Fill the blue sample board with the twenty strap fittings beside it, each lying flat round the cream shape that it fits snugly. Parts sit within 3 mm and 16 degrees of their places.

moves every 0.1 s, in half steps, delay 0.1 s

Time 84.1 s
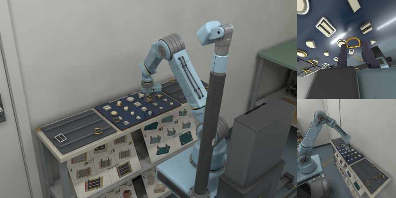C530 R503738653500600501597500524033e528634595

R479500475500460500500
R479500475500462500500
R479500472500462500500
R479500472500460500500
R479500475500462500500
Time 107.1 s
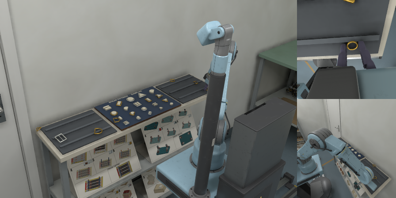C530 R594747709477593529568494573027e596650630

R500492500
R500482500
R495470496
R488466490498502499500e475476487
R469466475495502496500
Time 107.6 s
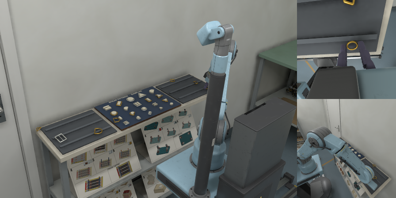C530 R594744708477593529569494573027e595648629

R451474462492500494500
R435484447488500493500
R421494435486502491500
R415500430488502490500
R414500429488502490500
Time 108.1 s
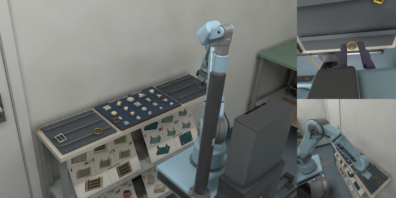C530 R580738697483596522570496572027e581639622

R414500429488502490500
R412500428485502490500
R414500429485502490500
R415502430488502490500
R418506430488502490500
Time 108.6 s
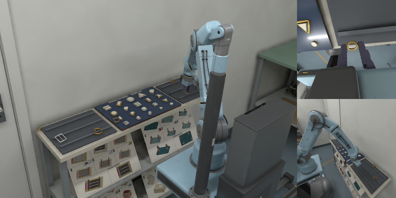C530 R559738679491599512571498571027e562632613

R423512436488502490500
R435520447488502493500
R451524459492500494500
R475520480497500497500
R488516490
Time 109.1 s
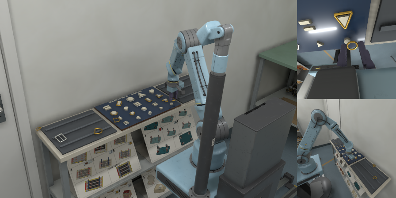C530 R538742662500600501572499569027e548631607

R497508497
hold
hold
R502504501501500498500
R502508501503500497500
